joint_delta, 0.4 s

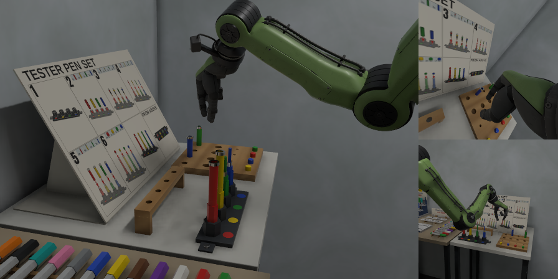R joints 20 28 100 -94 46, 541 -395 1003, 1 -2 -100, 65 -76 2, 14, tips 15 26 125, 15 67 126, 7 43 74, -10 40 66. Torso joints 812. Camera 269 366 1208, 31 -90 -31, -94 -34 3

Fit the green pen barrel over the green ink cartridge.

R614536244624505499t500500500i500500500m499500500r500500500
